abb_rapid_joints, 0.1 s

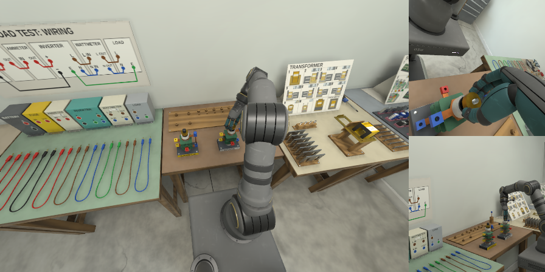R joints -1 23 -25 86 30 104 -147, 406 -56 149, 0 -1 -100, -51 86 -1, 24, tips 13 21 104, 20 57 105, 5 58 105. Torso joints 476. Base. Head -10 52. Camera 14 145 613, 61 -11 -79, -17 -99 0
MoveAbsJ [-0.6,23.2,-24.7,86.2,29.8,103.7,-146.6], vmax, fine, tool0;
g_MoveTo 23.5;
Set_thumb [12.7,21.4,104.2];
Set_index [20.4,56.8,105.2];
Set_middle [5.1,58.3,105.1];
Set_torso [476.1];
Set_base [0.0,0.0,0.0];
Set_head [-9.9,52.1];

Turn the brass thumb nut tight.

MoveAbsJ [-1.1,12.2,-29.1,100.7,39.7,86.7,-121.8], vmax, fine, tool0;
g_MoveTo 8.3;
Set_thumb [14.7,36.3,100.2];
Set_index [19.3,49.7,103.2];
Set_middle [5.0,50.1,102.3];
Set_base [-0.2,0.0,0.0];
